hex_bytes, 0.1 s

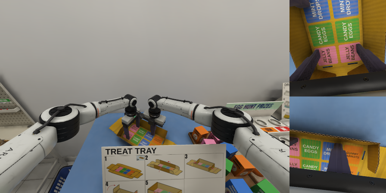R 55 555 417, 0 100 1, 85 1 -52, 0. L -81 563 435, 0 100 0, -53 0 -85, 102. Base. Camera 1378, 0 54 84, 100 0 0

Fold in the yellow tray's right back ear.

81E801804800800800FFF7C280774D7FC7FE7E710D8007FE7FD
